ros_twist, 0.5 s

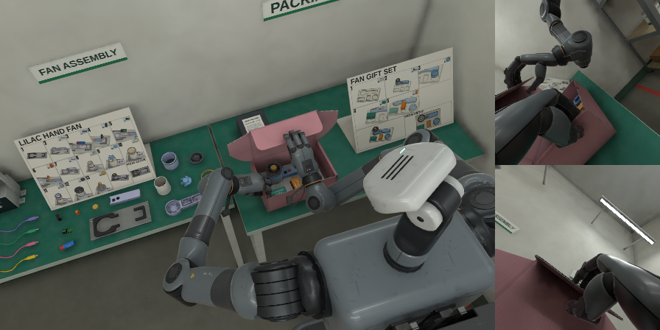R 616 20 990, 97 5 -22, 22 1 98, 31, tips 16 25 123, 26 73 124, 6 72 124, -15 70 121. L 546 148 844, 18 -29 -94, 3 96 -29, 4, tips 17 -43 122, 25 -63 124, 6 -63 124, -14 -64 121. Base. Camera -144 267 2004, 58 -7 -81, -26 -96 -10

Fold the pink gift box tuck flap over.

right_twist: {linear: {x: 0.024, y: 0.001, z: -0.042}, angular: {x: -0.01, y: 0.11, z: -0.01}}
right_gripper: {position: 0.030}
right_thumb: {thumb_x: 0.000, thumb_y: 0.000, thumb_z: 0.000}
right_index: {index_x: -0.002, index_y: -0.009, index_z: 0.002}
right_middle: {middle_x: 0.000, middle_y: -0.005, middle_z: 0.000}
right_ring: {ring_x: -0.001, ring_y: -0.002, ring_z: 0.001}
left_twist: {linear: {x: 0.000, y: 0.000, z: 0.000}, angular: {x: 0.00, y: 0.00, z: 0.00}}
left_gripper: {position: 0.001}
left_thumb: {thumb_x: 0.002, thumb_y: 0.002, thumb_z: 0.002}
left_index: {index_x: 0.000, index_y: 0.000, index_z: 0.000}
left_middle: {middle_x: 0.000, middle_y: 0.003, middle_z: -0.002}
left_ring: {ring_x: 0.000, ring_y: 0.002, ring_z: -0.001}
cmd_vel: {linear: {x: 0.000, y: 0.000}, angular: {z: 0.000}}
